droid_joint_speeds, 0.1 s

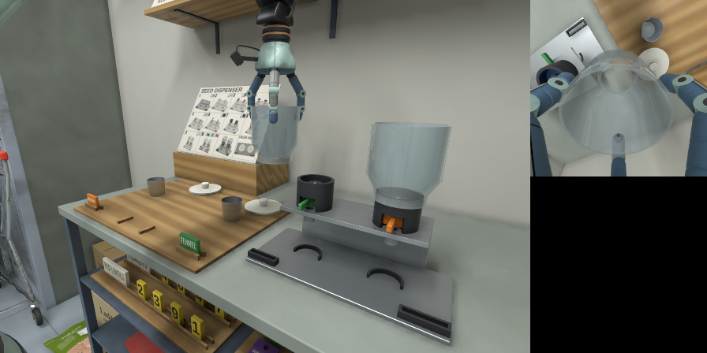R joints 10 25 67 2 80 -40, 546 -97 284, 0 0 -100, 87 49 0, 103, tips 0 -61 147, 50 29 147, -51 29 147. Torso joints 276. Base. Camera 18 -429 311, 80 54 -26, 56 -83 0

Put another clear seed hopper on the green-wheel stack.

[0.49, -0.10, 0.10, 0.06, 0.01, -0.50, 0.38, 0.000, 0.000, 0.000, 0.000, 0.000, 0.000, 0.000, 0.000, 0.000, 0.000, 0.000, 0.000, 0.00]
